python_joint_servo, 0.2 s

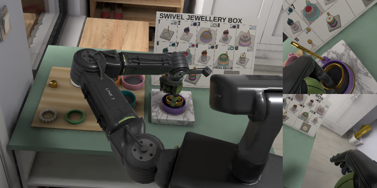R joints 125 45 -78 120 -86 100 -105, 382 -142 321, 0 0 -100, 100 0 0, 96, tips 15 -12 123, 21 106 124, 4 106 125, -13 107 122, -28 104 102. L joints 108 51 -111 108 73 -72 77, 500 234 76, -19 -6 -98, -94 -28 20, 0, tips 14 -37 125, 17 -50 125, 6 -45 63, -10 -42 56, -22 -41 51. Torso joints 321. Base. Camera -504 105 951, 74 19 -65, 30 -95 7
right.servo_j([2.177, 0.788, -1.353, 2.093, -1.499, 1.750, -1.833])
right.gripper.move(0.096)
right.move_thumb(0.015, -0.012, 0.123)
right.move_index(0.021, 0.106, 0.124)
right.move_middle(0.004, 0.106, 0.125)
right.move_ring(-0.013, 0.107, 0.122)
right.move_little(-0.028, 0.104, 0.102)
left.servo_j([1.882, 0.886, -1.941, 1.881, 1.278, -1.261, 1.346])
left.gripper.move(0.000)
left.move_thumb(0.014, -0.037, 0.125)
left.move_index(0.017, -0.050, 0.125)
left.move_middle(0.006, -0.045, 0.063)
left.move_ring(-0.010, -0.042, 0.056)
left.move_little(-0.022, -0.041, 0.051)
torso.move(0.321)
base.move(0.000, 0.000, 0.000)

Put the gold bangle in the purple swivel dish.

left.servo_j([1.864, 0.890, -1.947, 1.893, 1.253, -1.250, 1.364])
left.move_thumb(0.017, -0.051, 0.121)
left.move_index(0.019, -0.037, 0.120)
left.move_little(-0.021, -0.040, 0.052)
